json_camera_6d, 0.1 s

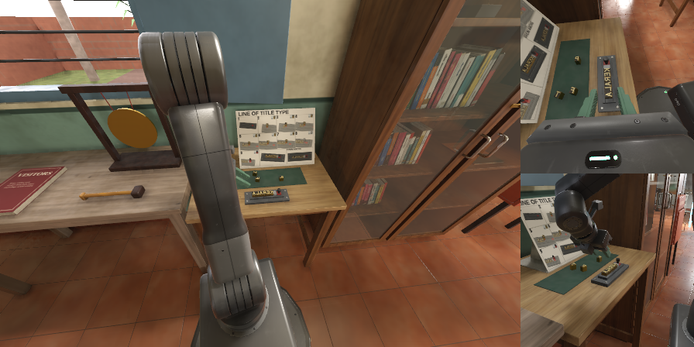R -57 29 717, 73 46 51, 11 66 -74, 36. Camera 619, 0 -75 -67
{"arm": {"position": [-0.057, 0.029, 0.717], "rotation": [0.678, -0.594, -0.433, 0.106, 0.662, -0.742], "gripper": 0.036}}

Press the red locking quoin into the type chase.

{"done": true}
